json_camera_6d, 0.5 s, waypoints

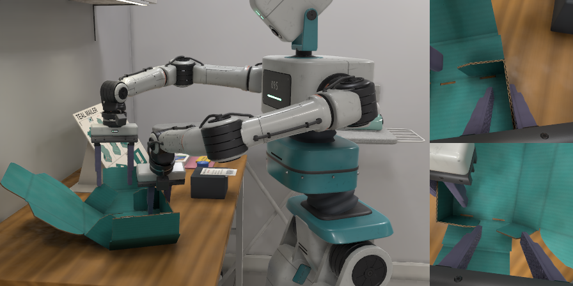R -291 110 1455, -4 98 20, -97 2 -26, 75. L -167 194 1459, -14 77 63, 97 -4 26, 30. Base. Camera 519, 0 -98 -21
{"right": {"position": [-0.291, 0.110, 1.455], "rotation": [0.256, 0.208, -0.944, -0.966, 0.016, -0.258], "gripper": 0.075}, "left": {"position": [-0.167, 0.194, 1.459], "rotation": [-0.223, -0.639, 0.736, 0.965, -0.039, 0.259], "gripper": 0.030}, "base": [0.000, 0.000, 0.000]}

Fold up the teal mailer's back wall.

{"right": {"position": [-0.245, 0.126, 1.470], "rotation": [0.257, 0.204, -0.945, -0.966, 0.055, -0.251], "gripper": 0.069}, "left": {"position": [-0.171, 0.213, 1.462], "rotation": [-0.230, -0.630, 0.742, 0.965, -0.052, 0.256], "gripper": 0.030}, "base": [0.000, 0.000, 0.000]}
